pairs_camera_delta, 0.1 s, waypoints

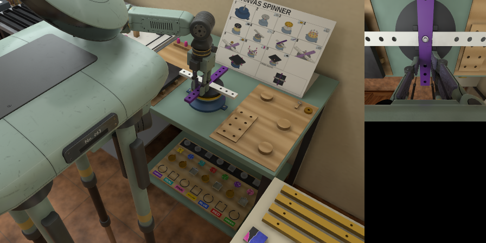R 65 -126 1174, 1 70 71, 79 43 -44, 25. Base. Camera 836, -1 -70 -71

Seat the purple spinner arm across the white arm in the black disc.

position x=+0 y=+0 z=+0 rotation rx=+0.1 ry=-0.3 rz=-0.4 grip=-11 | base forward=+0 left=+0 turn_left=+0.0
